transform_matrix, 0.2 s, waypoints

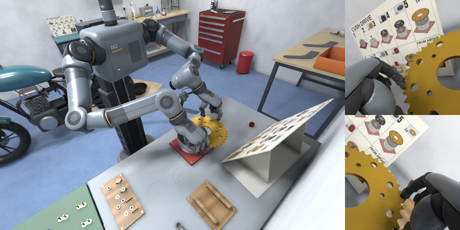R 652 -152 165, 1 2 -100, 100 2 1, 27, tips 13 18 123, 27 81 124, 6 44 72, -13 40 64. L 613 36 164, 3 0 -100, -93 -36 -3, 27, tips 17 -17 123, 26 -77 125, 6 -44 75, -13 -40 67. Base. Camera 851 -486 668, -51 56 -66, 77 63 -6
right matrix: -0.023 1.000 0.014 0.652 1.000 0.022 0.019 -0.152 0.019 0.014 -1.000 0.165; gripper: 0.027; thumb: 0.013 0.018 0.123; index: 0.027 0.081 0.124; middle: 0.006 0.044 0.072; ring: -0.013 0.040 0.064
left matrix: 0.359 -0.933 0.031 0.613 -0.933 -0.359 -0.005 0.036 0.016 -0.027 -0.999 0.164; gripper: 0.027; thumb: 0.017 -0.017 0.123; index: 0.026 -0.077 0.125; middle: 0.006 -0.044 0.075; ring: -0.013 -0.040 0.067
base: 0.000 0.000 0.000

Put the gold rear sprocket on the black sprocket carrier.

right matrix: 0.082 0.996 0.027 0.629 0.997 -0.082 0.012 -0.139 0.015 0.026 -1.000 0.165; gripper: 0.025; thumb: 0.018 0.019 0.123; index: 0.026 0.075 0.124
left matrix: 0.276 -0.961 0.016 0.613 -0.961 -0.276 0.006 0.033 -0.001 -0.017 -1.000 0.167; gripper: 0.013; thumb: 0.028 -0.021 0.122; index: 0.026 -0.074 0.125
base: 0.000 0.000 -0.001
